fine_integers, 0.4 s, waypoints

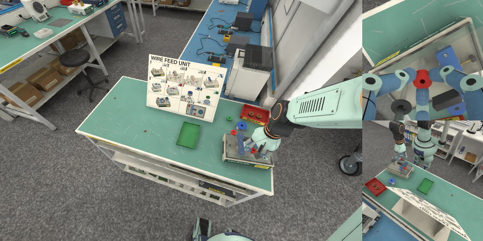R 380 17 944, 1 1 -100, 78 63 1, 19, tips 0 -18 146, 15 9 146, -15 8 146. Base. Camera 41 232 1525, 55 18 -82, 31 -95 0
38044,1666,94391,13565,28292,143,1864,0,-1763,14576,1498,864,14634,-1484,837,14604,0,0,0

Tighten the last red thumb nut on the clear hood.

38041,1652,94417,25139,18915,101,398,0,-577,13994,-138,12,13746,-18,-99,13785,2,2,0
